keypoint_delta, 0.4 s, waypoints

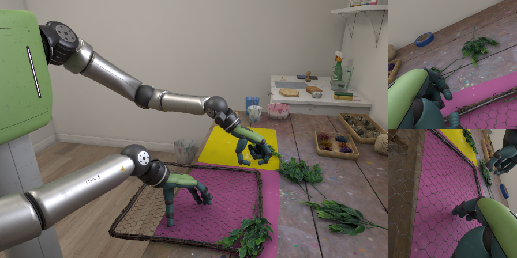R -31 474 584, 24 96 -17, 71 -5 70, 96, tips 15 -12 123, 21 102 125, 4 106 125, -13 107 122, -28 104 102. L 181 425 728, 8 96 -28, -98 12 15, 11, tips 17 -29 106, 18 -65 108, 7 -44 74, -10 -40 66, -22 -39 60. Camera 1293, -1 37 93, 100 2 0

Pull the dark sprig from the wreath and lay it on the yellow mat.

R501507500502499504489504490t503508502i501490502m500500500 L484503402488502504496502498t500500499i500500500m500500500r500500500l500500500
